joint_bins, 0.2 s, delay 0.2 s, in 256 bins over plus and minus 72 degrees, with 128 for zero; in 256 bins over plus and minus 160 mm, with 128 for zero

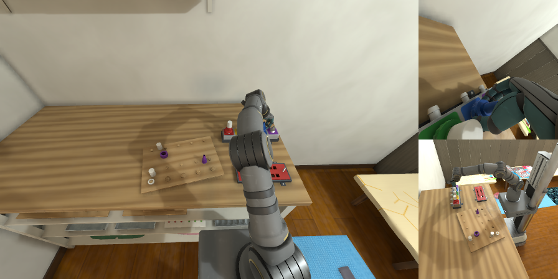R joints -22 43 -44 71 -3 56 63, 597 -126 70, 0 2 -100, 36 -93 -2, 27, tips 15 18 104, 20 58 105, 5 58 105. Torso joints 448. Base. Camera 21 157 582, 70 -2 -72, -3 -100 0

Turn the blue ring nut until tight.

125 125 128 134 127 123 125 81 128 118 130 129 134 129 128 133 129 128 128 128 128
